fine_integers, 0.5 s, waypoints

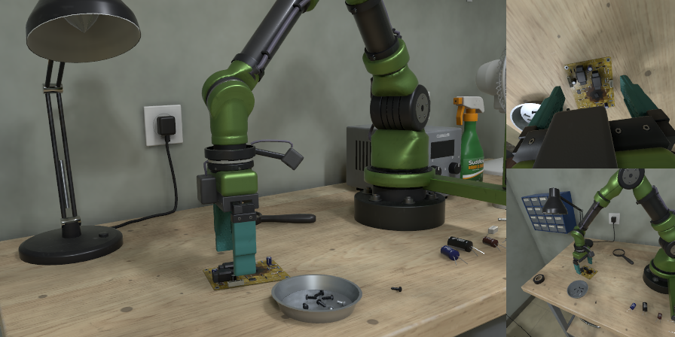R 404 68 34, 0 0 -100, -24 -97 0, 94. Camera 721 656 267, -51 -85 -17, -85 52 -3
40402,6818,3430,-31167,3874,-23,9400

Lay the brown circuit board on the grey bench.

40324,6881,1671,-31160,3927,2,9400
